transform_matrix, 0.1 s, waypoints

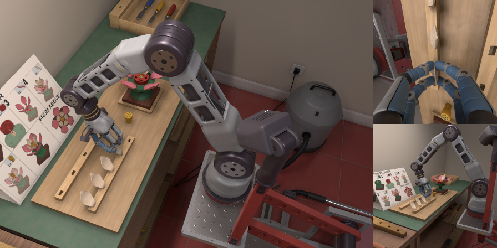R 713 23 86, -43 2 -90, 90 -4 -43, 0, tips 18 -7 147, 18 7 146, -18 7 147, -18 -8 146. Base. Camera 356 687 1147, 11 -62 -78, -96 -28 9
matrix: 0.046 0.901 -0.432 0.713 0.999 -0.043 0.018 0.023 -0.002 -0.432 -0.902 0.086; gripper: 0.000; thumb: 0.018 -0.007 0.147; index: 0.018 0.007 0.146; middle: -0.018 0.007 0.147; ring: -0.018 -0.008 0.146
base: 0.000 0.000 0.000

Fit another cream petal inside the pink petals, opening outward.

matrix: 0.047 0.902 -0.430 0.715 0.999 -0.043 0.018 0.022 -0.003 -0.431 -0.903 0.099; thumb: 0.018 0.007 0.139; index: 0.018 -0.011 0.137; middle: -0.018 -0.013 0.136; ring: -0.018 0.012 0.136
base: 0.000 0.000 0.001
